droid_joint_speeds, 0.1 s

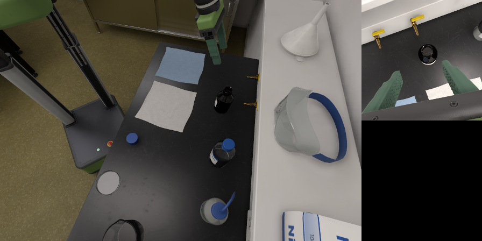R joints -53 198 -7 -67 -164, 563 640 284, 32 25 -91, 62 -78 0, 72. Torso joints 917. Camera 907 277 696, -40 25 -88, 51 86 1

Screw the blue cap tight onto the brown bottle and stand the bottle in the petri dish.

[0.00, 0.004, 0.00, -0.01, 0.00, 0.34, -0.100]
